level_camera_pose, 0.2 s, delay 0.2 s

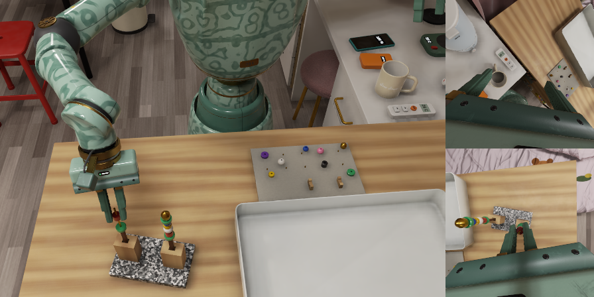R -199 677 401, 6 94 -34, -98 -2 -22, 14. L 528 594 939, 10 90 -42, -74 -22 -63, 110. Base. Camera 874, 0 77 64, 100 0 0
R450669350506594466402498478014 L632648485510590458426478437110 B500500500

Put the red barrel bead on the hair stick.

R450678350506594466402498478000
